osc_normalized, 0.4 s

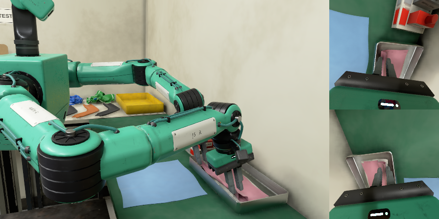R 682 -365 48, 27 6 -96, -94 -21 -28, 12. L 637 -178 44, 28 7 -96, 94 20 29, 12. Base. Camera 409 -997 428, 12 96 -25, 99 -11 2

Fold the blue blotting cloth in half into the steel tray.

[-0.022, 0.001, 0.196, -0.014, 0.052, -0.001, 0.34, -0.022, -0.004, 0.205, -0.017, 0.045, 0.006, 0.33, 0.000, 0.000, 0.000]
